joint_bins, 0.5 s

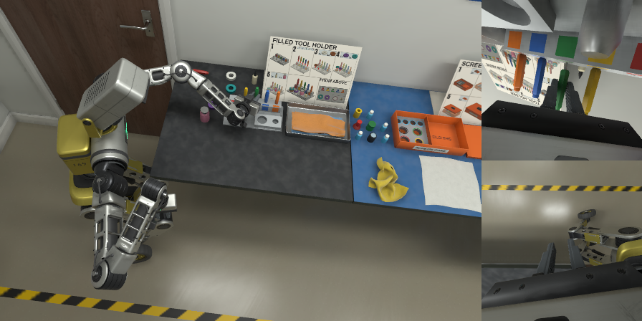R joints 115 95 -75 141 121 -115 -33, 208 -326 182, 0 0 -100, -100 7 0, 25. L joints 97 6 -128 59 -134 85 -63, 674 222 96, 61 73 -31, -77 64 0, 17. Torso joints 305. Base. Camera 317 -815 1387, 15 48 -87, 98 -20 6

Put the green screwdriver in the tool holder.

128 128 128 128 128 128 128 57 124 127 127 125 127 126 130 1 128 128 128 128
